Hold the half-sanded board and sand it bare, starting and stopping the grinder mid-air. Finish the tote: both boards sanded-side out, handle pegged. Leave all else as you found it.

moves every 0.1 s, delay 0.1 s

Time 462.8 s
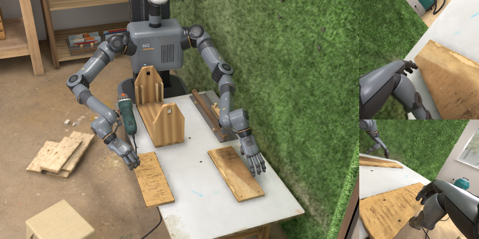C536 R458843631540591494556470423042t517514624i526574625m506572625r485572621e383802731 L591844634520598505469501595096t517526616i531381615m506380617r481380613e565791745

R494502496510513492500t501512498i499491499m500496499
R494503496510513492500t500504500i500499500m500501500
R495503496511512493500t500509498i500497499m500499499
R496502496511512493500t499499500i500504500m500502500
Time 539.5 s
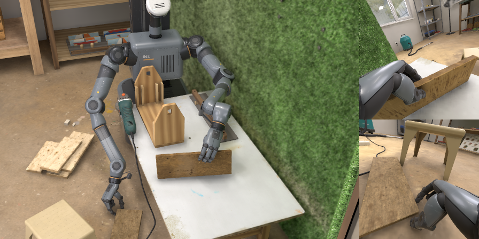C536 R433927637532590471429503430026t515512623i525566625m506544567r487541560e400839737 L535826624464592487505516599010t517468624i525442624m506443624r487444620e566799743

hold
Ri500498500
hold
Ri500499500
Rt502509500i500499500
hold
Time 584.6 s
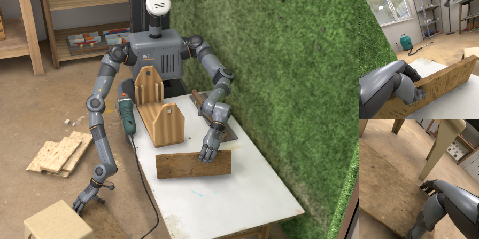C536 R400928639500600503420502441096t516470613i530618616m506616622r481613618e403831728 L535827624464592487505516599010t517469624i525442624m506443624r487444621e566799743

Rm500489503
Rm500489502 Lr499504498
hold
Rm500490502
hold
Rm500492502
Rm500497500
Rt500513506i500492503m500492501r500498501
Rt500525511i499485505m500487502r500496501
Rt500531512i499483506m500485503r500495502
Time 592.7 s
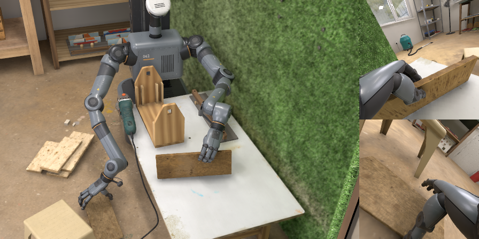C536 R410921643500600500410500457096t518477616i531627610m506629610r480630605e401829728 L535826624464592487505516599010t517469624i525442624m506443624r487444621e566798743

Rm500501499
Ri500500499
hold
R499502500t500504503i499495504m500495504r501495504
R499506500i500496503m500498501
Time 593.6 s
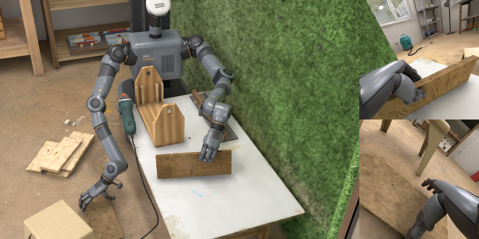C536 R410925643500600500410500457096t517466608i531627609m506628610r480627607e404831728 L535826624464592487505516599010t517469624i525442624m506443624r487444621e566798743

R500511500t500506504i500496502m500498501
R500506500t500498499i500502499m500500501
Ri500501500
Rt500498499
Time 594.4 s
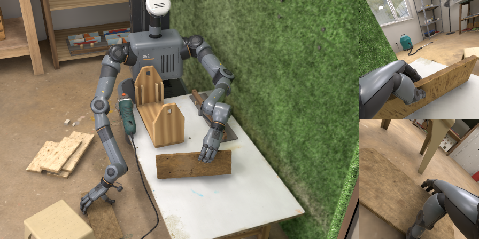C536 R410929643500600500410500457096t517468610i531622613m506623615r480622611e408833728 L535826624464592487505516599010t517469624i525442624m506443624r487444621e566798743

Rt500499500i499496504m500495504r500495503
Ri499494504m500495504r501495504
Ri500499500m500496503r501494504
Rm500494503
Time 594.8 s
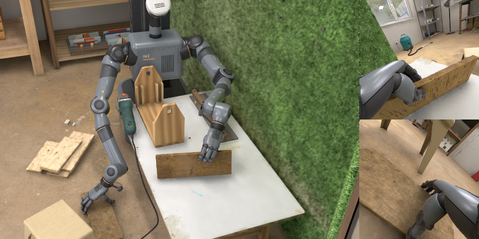C536 R410929643500600500410500457096t517468610i530619616m506617619r481617615e408833728 L535826624464592487505516599010t517469624i525442624m506443624r487444621e566798743

Rm500494503r501494503
Rr500499500
Ri500501500m500493504
Rm500493503
Rm500492504
Rm500491503
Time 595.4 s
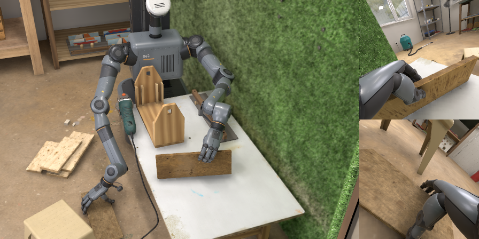C536 R409929643499600499410499457096t517468610i531620615m506615622r481614617e408833728 L535826624464592487505516599010t517469624i525442624m506443624r487444621e566798743

hold
Rm500490502
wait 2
Rt500504503i500497502m500495501
Rt500515509i499490505m500490502r500498501
Rt499520510i499487505m500488502r500497501
Rt500512506i500492503m500488502
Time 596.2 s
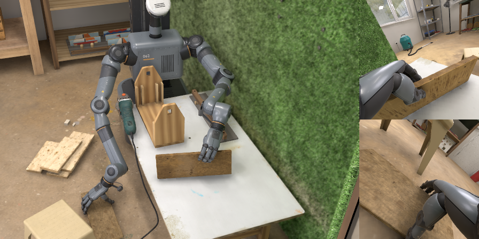C536 R409928643499600499410499457096t517472615i530616617m506614622r481614617e408833728 L535826624464592487505516599010t517469624i525442624m506443624r487444621e566798743

Rt499511505i500490504m500485503r500496501
Ri499488505m500483504
Rt498510505i499487505
Ri500489504r500497501
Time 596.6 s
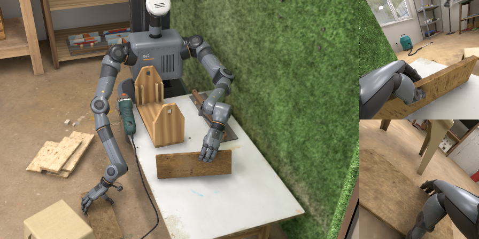C536 R409928643499600499410499457096t517473615i530615618m506614622r481613617e408833728 L535826624464592487505516599010t517469624i525442624m506443624r487444621e566798743

Rt499514506i500489504
hold
Rt499516507i500489504
Rt499517507i500488504m500484503r500497501
Rt499517508i500487505m500483503
hold
Rt500519508i500486504m500482503
hold
Rt501521509i500487504r500497501
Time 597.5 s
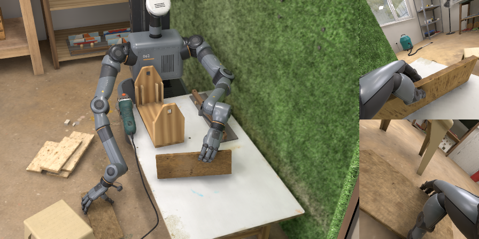C536 R409928643499600499409499458096t515471614i530613619m506612623r482612618e408833728 L535826624464592487505516599010t517469624i525442624m506443624r487444621e566798743

hold
Rt501522510i500486505m500482503r499497502
hold
Rt501524510i500485505r499496502
R502504502i500486504r499495502
R499503504t502524510i500486504r499494502
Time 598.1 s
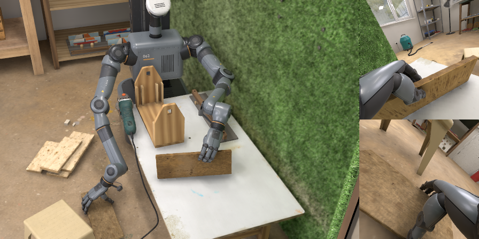C536 R409928643499600499409499458096t516471614i530612619m506611624r482611619e408833728 L535826624464592487505516599010t517469624i525442624m506443624r487444621e566798743

R496503506500499499500i500486504r499494502
R493503507500498499500t501525510i500485504m500483502r499495502
R490503508501498500500t500526510i500485504m500483502r499495502 L499499500
R486503510501498500500t498527510i500485504r499496502
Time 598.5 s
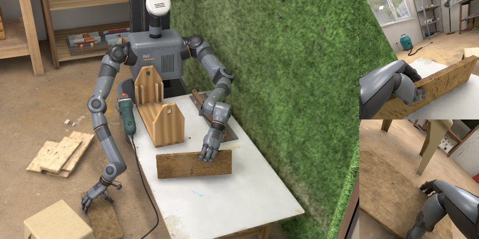C536 R408928644500600499411500455096t519471614i530611620m506609624r482608620e405832729 L535826624464592487505516599010t517469624i525442624m506443624r487444621e566798743

R484503511500498500500i500485504r499496501 L499499499
R483503511500497500500t496527510i500485504r499495502 L499499499
R483503511500497500500i500485504r499495502
R483503511500497501500t495527510i500485504r499495501
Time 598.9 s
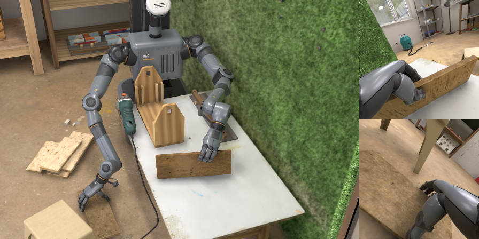C536 R403928648500600499412500452096t519471614i530610620m506609624r482608621e397831732 L535826624464592487505516599010t517469624i525442624m506443624r487444621e566798743

R484503510500497501500i501485504r499494502e484495506
R484503510500496500500t494527510i501486504r499494502
R484503511500496501500t494527510i501486504r499494502 L501499500
R484504511500497501500i501486504r499495502
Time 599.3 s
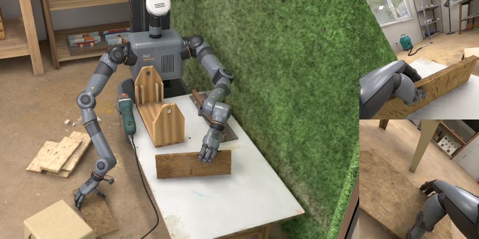C536 R397928651501600499415500448096t519470614i530610620m506608624r482607621e390829734 L535826624464592487505516599010t517469624i525442624m506443624r487444621e566798743

R485504510500497501500t494527510i501486504r499495501
R484504510500496501500i501487504r499495501 L501499501
R484504511500496501500t493527510i502486504r499495501
R483504511500497501500i502486503r499495501
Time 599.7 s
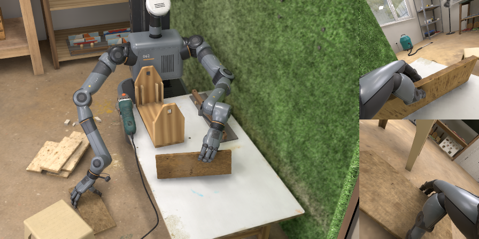C536 R392928654501600499417500444096t518470614i529610620m506608624r482606621e385828737 L535826624464592487505516599010t517469624i525442624m506443624r487444621e566798743

R483503511501497501500i502486503m500484502r499495501
R484503511500496501500t494526510i502487503r499495501
R486504510500497501500i502488503r499495501
R490506509t500536512i500488503m500490501
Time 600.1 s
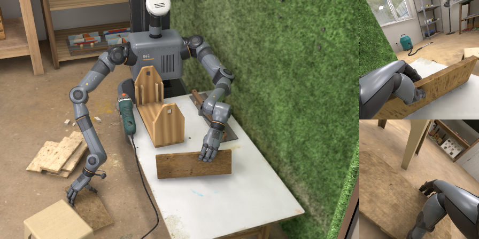C536 R386926657501600499419501441096t515474616i529603622m506601626r482603622e380825740 L535826624464592487505516599010t517469624i525442624m506443624r487444621e566798743

R497509506t503541508i499484505m500488499r500496500
Rt503540507i499484505m500488499
R499511505499499503500t503541506i499480505m500482498r500497500
R500513506t504541504i499480504r500497500 L500501499
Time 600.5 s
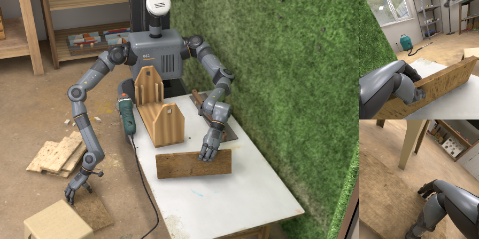C536 R385925658503600501419503441093t514488622i528598625m506597625r483599622e378824741 L535826624464592487505516599010t517469624i525442624m506443624r487444621e566798743

Rt504544503i498477501m500481498r500497500
R502512506499500503500t503536503i499481500m500485498r500498500
R502507505500500501500t503514502i500496498m500502499r499507498
R502504502500500500500t502483496i502521494m500518498r498515496
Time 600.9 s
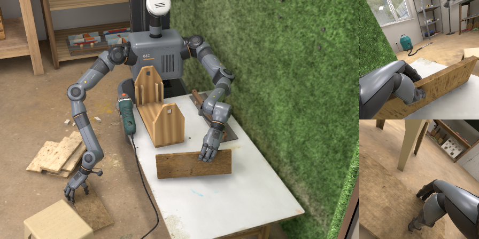C536 R384923657503600500420502441066t514506626i527587627m506589624r483596622e377823741 L535826624464592487505516599010t517469624i525442624m506443624r487444621e566798743

R503500499500500500500t502469491i503527492m500524496r498516495
R504498495499499500500t502466489i503528490m500521496r499514495
R504496492499499499500t501478490i502514494m500514495r499509496
R505499492499498499500t501493496i501505497m500507497
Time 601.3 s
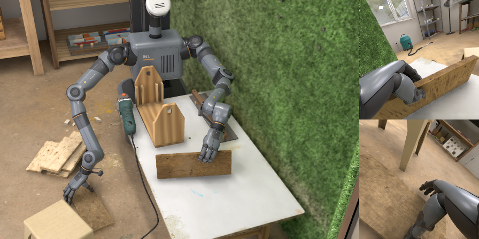C536 R386923656505600501420504440096t517477618i530616618m506613621r481614616e376822741 L535827624464592487505516599010t517469624i525442624m506443624r487444621e566799743

R506500492500498499500t500501500e505499494
R506500493500498499500i500499501
R505500494500499498500 L499499500
R505502494500499498500
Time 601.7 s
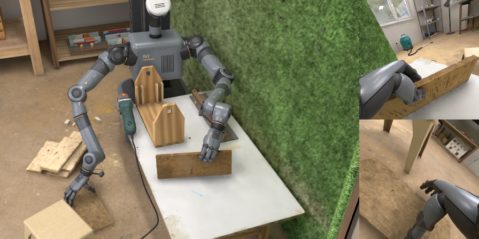C536 R388923653507600501422506438096t517476617i530618617m506618618r481618615e378822739 L535826624464592487505516599010t517469624i525442624m506443624r487444621e566798743

R504504494
R502507497
R501509499
R500510500
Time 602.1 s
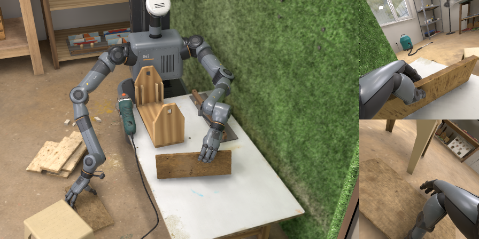C536 R390926651508600501423507437096t517476616i530617617m506618618r481618615e381824738 L535827624464592487505516599010t517469624i525442624m506443624r487444621e566798743

R500510500
R500509501t500505502i499493504m500496503r500495503
R502509502m500495503 L501500500
R502509503499500501500i499493503m500495503r501495503
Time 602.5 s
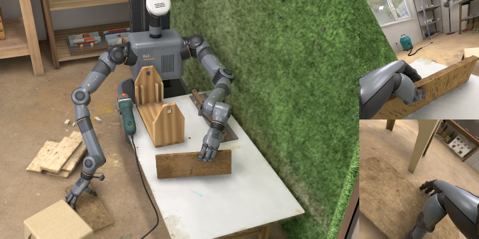C536 R390927651509600501423508437096t516476616i530614619m506617619r481616616e383826737 L535826624464592487505516599010t517469624i525442624m506443624r487444621e566798743

R503509503i500497502m500493504r500496503
R504509504r500497502
R505509505
R506510505t501507502i500495501m500493501
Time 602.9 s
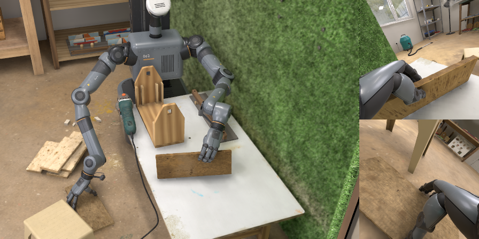C536 R390927651508600501422507437096t516477616i529610622m506618620r482611619e383826738 L535826624464592487505516599010t517469624i525442624m506443624r487444621e566799743

R506510506t501517506i499490503m500489502
R506510506t502527507i499484504m500487502r501494502
Rt502530507i499482505m500488503
Ri499482505
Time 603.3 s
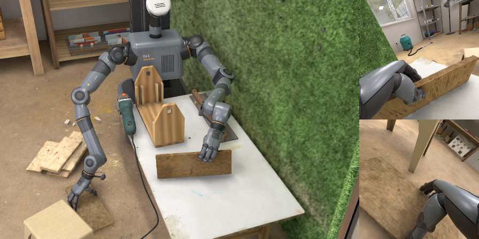C536 R391927651509600501422508437096t515480618i529608622m506612621r482608620e382826738 L535826624464592487505516599010t517469624i525442624m506443624r487444621e566799743

Rt502527506i499482505
Rt502523506i499484505r500499500
Rt502519504i499485504r500498500
R505513506t503516504i499487504m500497501
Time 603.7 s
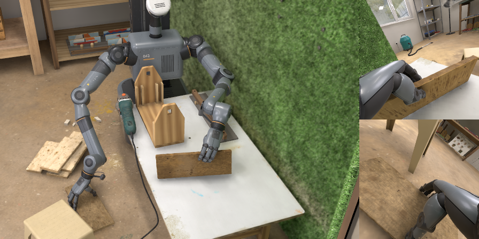C536 R391926651510599502422509438096t514485620i529608623m506607623r482604621e382825738 L535826624464592487505516599010t517469624i525442624m506443624r487444621e566799743

Rt503522504i499483504m500496501
R505513506t503520504i499484505
Rt503522504i499481505m500493502r500497500
R506513506498499503500t503521504i499482505m500494502
Rt502519504i499483505
R507513507498498503500t502518504r500497501
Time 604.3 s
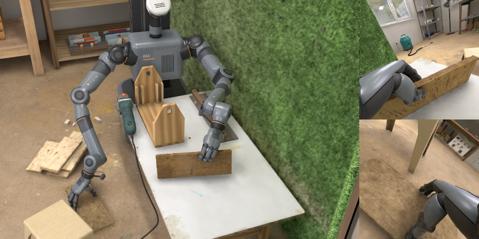C536 R391926651510600501422508438096t514486620i529608623m506605624r482602621e382825738 L535826624464592487505516599010t517469624i525442624m506443624r487444621e566799743

R507513507498499504500m500496501
R508512507497499505500t502517504
R508511507496499506500i499485504r500498500 Lt505464484m500512494r499504498
R508511507496499507500t503516504
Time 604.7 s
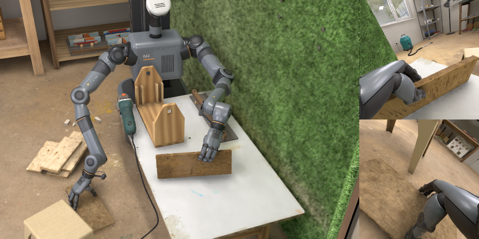C536 R391926651507600500422506437096t514486621i529607623m506605625r483602621e382825738 L535826624464592487505516599010t517469624i525442624m506443624r487444621e566799743

R507511507496499507500i499486504m500497501
R507511507496499507500 Lr499503499
R506512507496499506500t503510503i499490503m500498501
Rt503504502i500497501m500498500
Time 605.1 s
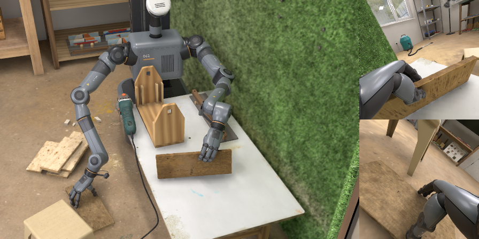C536 R392924652501600496423498437095t513490622i528598626m506605625r483600621e382826739 L535826624464592487505516599010t517469624i525442624m506443624r487444621e566798743

Rt504506503i501504499r500505500
Rt503507503i501504499
Rt503505502i501504499 L499500499
R502511505t503503501i500503499m500502500r500503499
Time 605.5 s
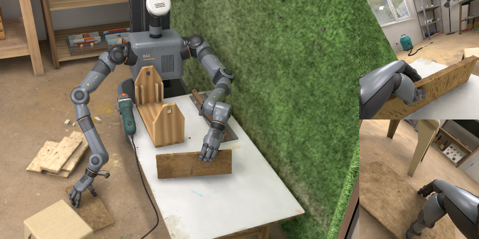C536 R392924652501600495423497436095t514491623i528600626m506604625r482604621e382826739 L535826624464592487505516599010t517469624i525442624m506443624r487444621e566799743

R500504503499500501500t503493498i501511496m500509496r499509496
R499498502499501500500t503482491i502518491m500514492r498518490e496495499
R498496503499502501500t502477487i503523485m500517489r498519488 L499499500
R496494505500502501500t501480486i502517488
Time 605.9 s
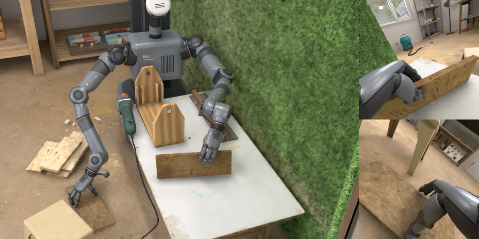C536 R392924652502600496422499437096t516480619i530612621m506614620r481617615e380825739 L535827624464592487505516599010t517469624i525442624m506443624r487444621e566799743

R496497507500502501500t500490492m500510493r499506494
R496499507500502501500t500496497
R497501508501502500500m500504498r500501499
R496501508501502500500
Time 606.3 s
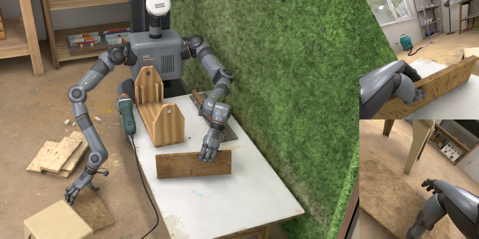C536 R390923655501600496421498439096t517467609i531626610m506626611r480626607e378823740 L535826624464592487505516599010t517469624i525442624m506443624r487444621e566799743

R497501508501502500500
R497500507501502501500
R497500507501503501500
R497500508
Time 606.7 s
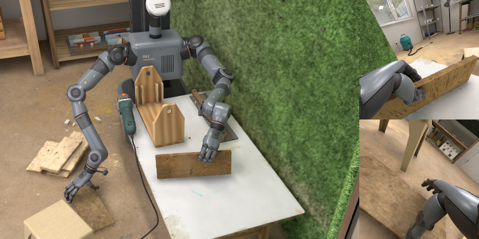C536 R389923659500600498419498442096t517466609i531626610m506627611r480627607e377823741 L535826624464592487505516599010t517469624i525442624m506443624r487444621e566799743

R498501507501502500500 L501499501
R497502506501502500500
R498504505501502500500 L501499500
R498506504
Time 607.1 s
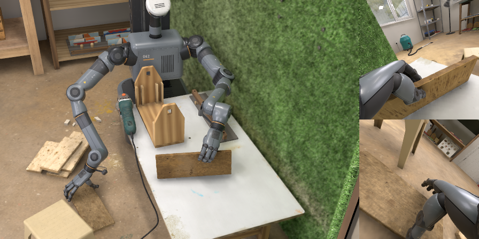C536 R388924662500600499417499444096t517466609i531626610m506627611r480627607e376823742 L535826624464592487505516599010t517469624i525442624m506443624r487444621e566799743

R500509502
R500510501
R500510500
R500509500
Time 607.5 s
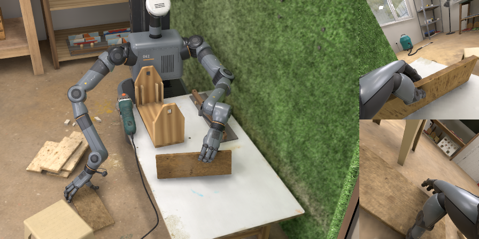C536 R387927663500600499417499445096t517466609i531626610m506627611r480627607e377825743 L535826624464592487505516599010t517469624i525442624m506443624r487444621e566799743

hold
hold
Rt500503502i500497503m500498502r500499501
Rt500505505i499493505m500494504r501495504
Rt500505506i499493505m500494504
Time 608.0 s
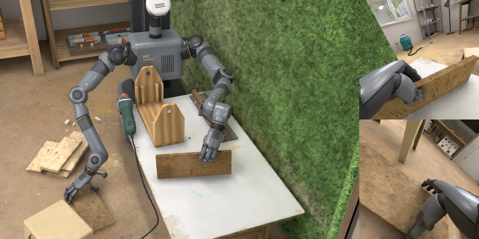C536 R388929663500600499417499445096t517467609i531626611m506627611r480627608e378826742 L535826624464592487505516599010t517469624i525442624m506443624r487444621e566799743

Rt500501501i499492505m500494504r501495504
Rt500499497i499494504m500495504r500496504
Ri500499500m500496503r500496503
Rm500495503r501495504
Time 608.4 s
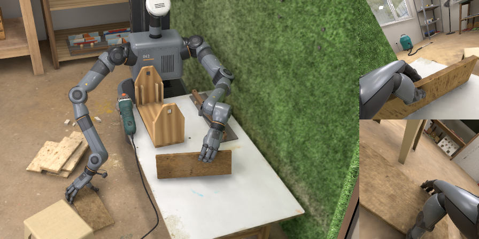C536 R387929662499600499417499445096t517468611i530618616m506620617r481621612e378826742 L535826624464592487505516599010t517469624i525442624m506443624r487444621e566799743

Rm500495503r501494504
Rm500495503r501494503
Rt500504503i500497501m500499500r500496502
Rt500505503r500498501
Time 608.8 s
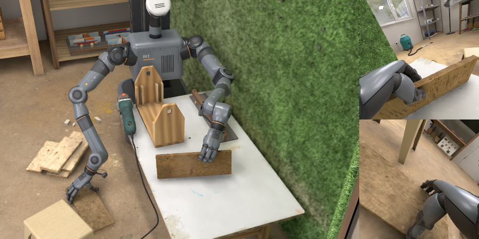C536 R387929662499600499417499445096t517468609i530618615m506616620r481615617e378826742 L535826624464592487505516599010t517469624i525442624m506443624r487444621e566799743

Rt500506504i500497502m500499500r500499500
Rt500504502
R500501500t500503502r500498501
Rm500498500r500499501
hold
Rr500498501
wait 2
R499501502
R497500505
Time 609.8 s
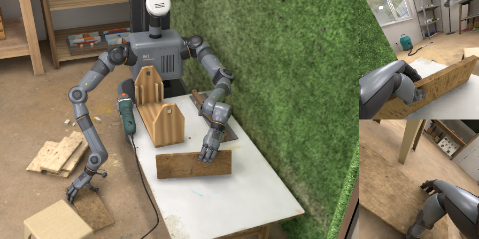C536 R387929662500600499417499445096t517469610i530617616m506616619r481615617e378826742 L535826624464592487505516599010t517469624i525442624m506443624r487444621e566799743

R495500509
R494501511
R492501512 L499499500
R492501512t499502501m500498501r500497501
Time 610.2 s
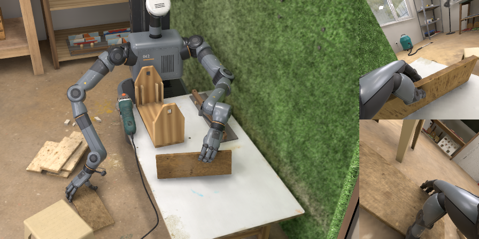C536 R386929666500600499417499445096t517470611i530617617m506616619r481615617e376825744 L535826624464592487505516599010t517469624i525442624m506443624r487444621e566799743

R492501513e492494505
R492501513t498502501i500498501r500498501
R492501513i500498501m500498501
R492501514
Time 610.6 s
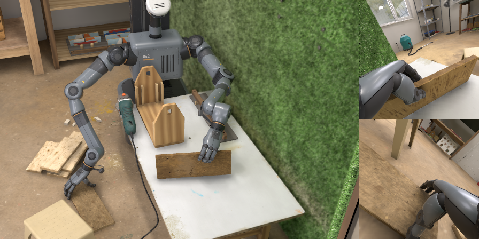C536 R382928670500600499417499445096t517470611i530617617m506615619r481614617e373823747 L535827624464592487505516599010t517469624i525442624m506443624r487444621e566799743

R492501514t499503502
R492502513t500502502i500498501
R495502509t500501500i500499500m500499500r500499500 L501498500
Rt500500499i500501500m500501500r500501500
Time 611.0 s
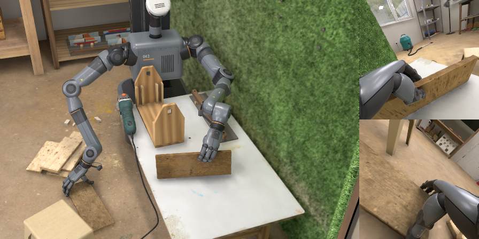C536 R379928675500600499417500445096t517470611i530616617m506615620r481614618e369821750 L535826624464592487505516599010t517469624i525442624m506443624r487444621e566799743

Rt499499499i500501499m500502499r500501499
Rt499498498i500502498m500502498r500502498
Ri500502498m500502498r500502498
Rt500498499r500502499
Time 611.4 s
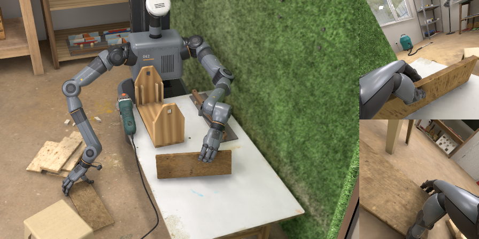C536 R379929676500600500417500445096t517468610i530618615m506617618r481615616e369820750 L535826624464592487505516599010t517469624i525442624m506443624r487444621e566799743

Rt500498499
Rt500498499
hold
Rt500501500i500503498m500504497r500503498
Rt500502501m500506496r499507494
Rt500503503
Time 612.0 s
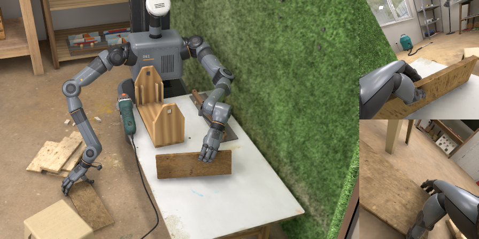C536 R379929676500600499417499445096t516467609i531621614m506620616r481619615e369821750 L535826624464592487505516599010t517469624i525442624m506443624r487444621e566799743

Rt500502503
R501495497t500502503
R503489494
R508490486500499499500
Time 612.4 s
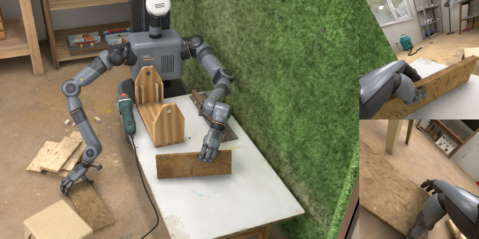C536 R379928675500600499417499445096t517469612i531622613m506624614r480624610e369820750 L535826624464592487505516599010t517469624i525442624m506443624r487444621e566799743

R513495478500498498500
R517498473500498498500i500501500
R517499473500498499500e516506483
R517499473500497499500
